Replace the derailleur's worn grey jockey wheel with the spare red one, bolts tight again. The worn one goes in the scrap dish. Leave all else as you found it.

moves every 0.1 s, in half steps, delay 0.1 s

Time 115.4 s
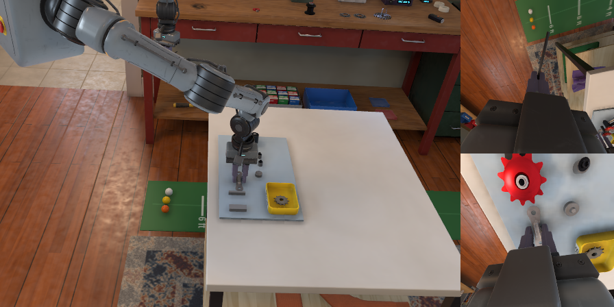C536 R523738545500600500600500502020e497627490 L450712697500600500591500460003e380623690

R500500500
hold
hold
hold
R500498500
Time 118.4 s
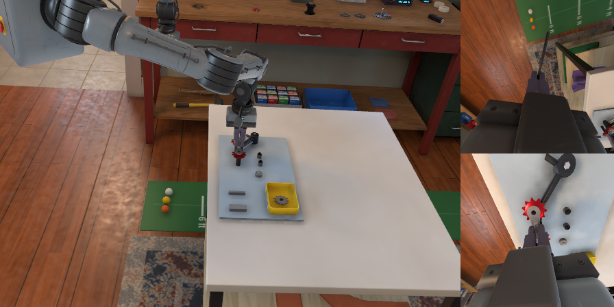C536 R523725576500600500600500503008e502627512 L450712697500600500591500460003e380622690

hold
hold
R500500500500500500510
R500500500500500500509
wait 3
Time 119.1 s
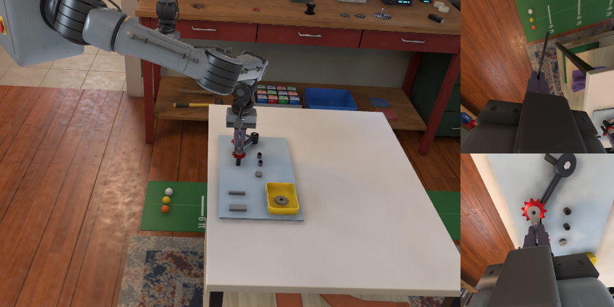C536 R523725576500600500600500503016e502627512 L450712697500600500591500460003e380622690

hold
R500496500
R500488500
R512482504
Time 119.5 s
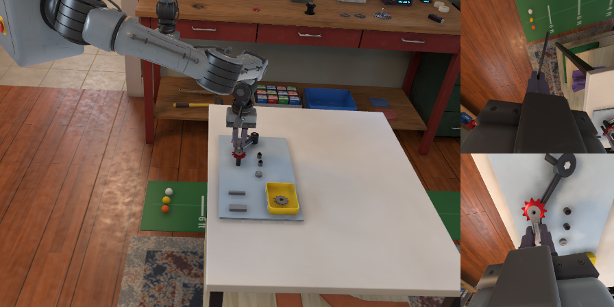C536 R523725576500600500600500503017e502627512 L450712697500600500591500460003e380622690

R533478506
R555482510
R572492512
R570508513
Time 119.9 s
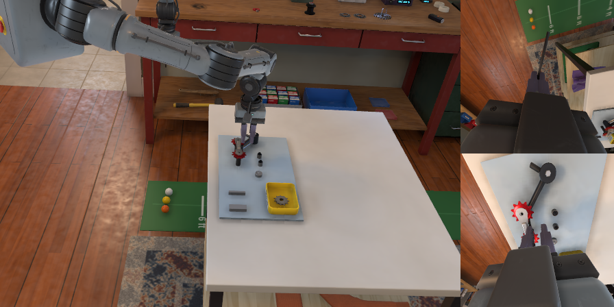C536 R533721578500600500600500503017e503625518 L450712697500600500591500460003e380622690

R554522509
R531528505
R513526500
R504518502
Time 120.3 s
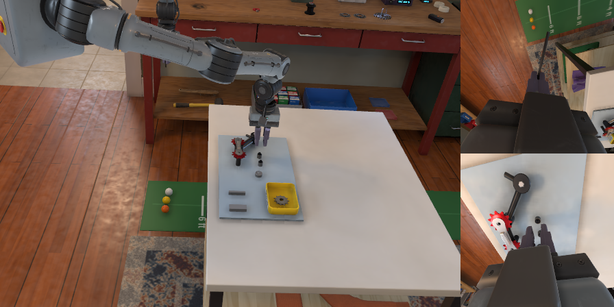C536 R541725579500600500600500503017e502626525 L450712697500600500591500460003e380622690

hold
R500500500
hold
hold
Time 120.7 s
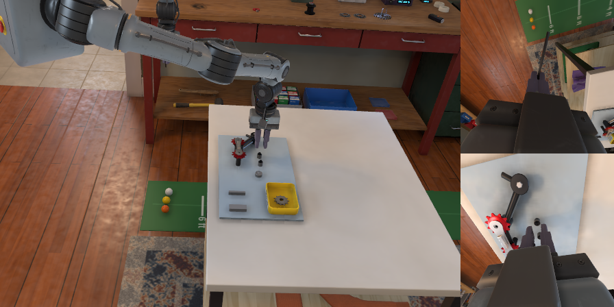C536 R542727579500600500600500503017e502627526 L450712697500600500591500460003e380622690

R500508500
R500516500
R498526499
R498532499
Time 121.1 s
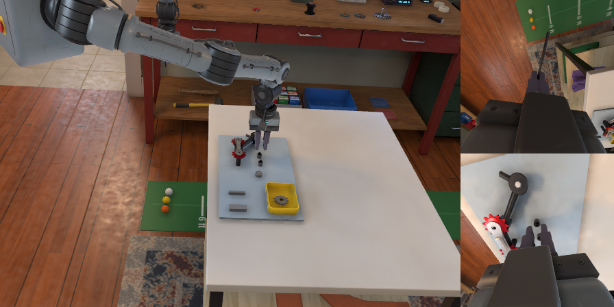C536 R542729579500600500600500503017e501628527 L450712697500600500591500460003e380622690

R498528499
R500518500
hold
hold
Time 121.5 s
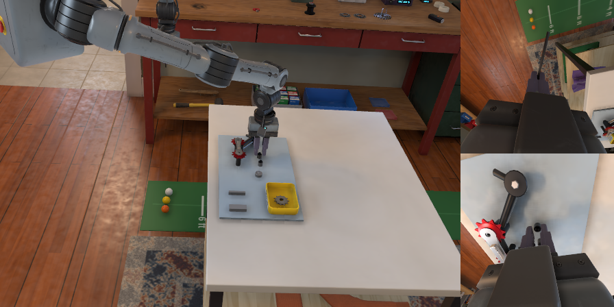C536 R541734579500600500600500503017e500631529 L450712697500600500591500460003e380622690

R500500500
hold
R500500500500500500483
hold
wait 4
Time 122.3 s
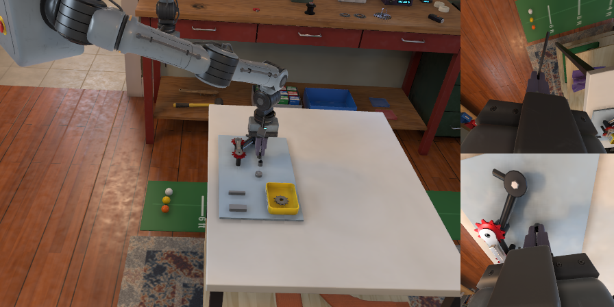C536 R541734579500600500600500503006e500631529 L450712697500600500591500460003e380622690

hold
R500492500
R500482500
R500464500
R499452502
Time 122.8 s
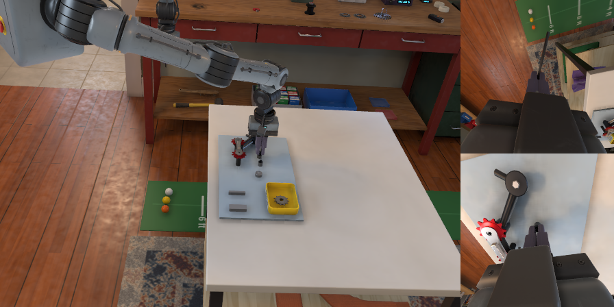C536 R541732579500600500600500503006e501629527 L450712697500600500591500460003e380622690

R494444504e514466482
R481448506
R462462512
R442480517
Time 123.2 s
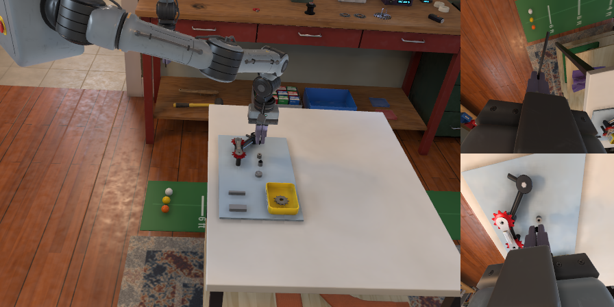C536 R539720580501600500600499503006e503623522 L450712697500600500591500460003e380623690

R433492522
R435498523
R452500516
R470502510
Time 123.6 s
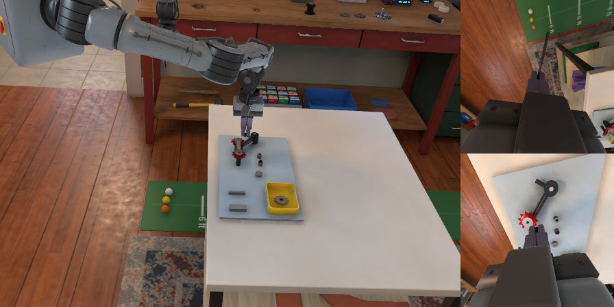C536 R526719584501600500600499503006e503624520 L450712697500600500591500460003e380622690

hold
R497500501
hold
hold
R500506500
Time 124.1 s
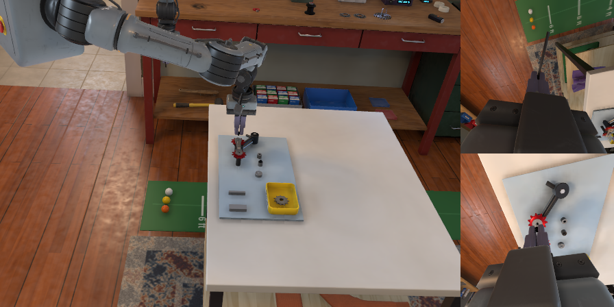C536 R522719586500600500600500503006e503625520 L450712697500600500591500460003e380622690

R500514500
R500520500
R501522498
R501518498
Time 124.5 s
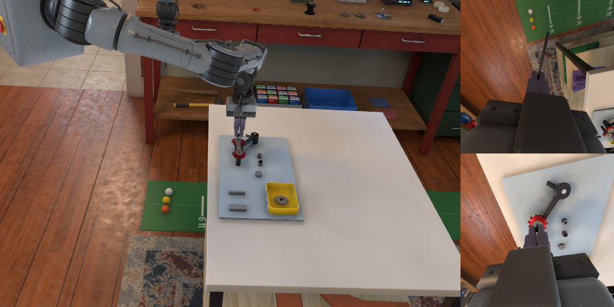C536 R522721585500600500600500503006e502626521 L450712697500600500591500460003e380622690

R500512500
hold
hold
R499500502
